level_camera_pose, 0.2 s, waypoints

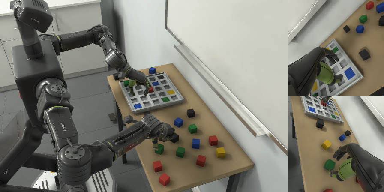R 36 855 794, 0 100 0, 46 0 89, 37, tips 15 21 124, 23 73 125, 6 72 125, -10 40 66, -22 39 60. L -49 818 1091, 0 100 0, -98 0 -19, 42, tips 15 -18 124, 24 -75 126, 7 -75 125, -10 -40 66, -22 -39 59. Base. Camera 1669, -2 61 79, 100 3 0
R509714448500600500546500589037t500500500i500500500m500500500r500500500l500500500 L488705523500600500402500481042t500500500i500500500m500500500r500500500l500500500 B500500500

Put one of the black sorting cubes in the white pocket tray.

R509714449500600500546500589037t500501500m500499500l501500499 L492708511499600500401499483042
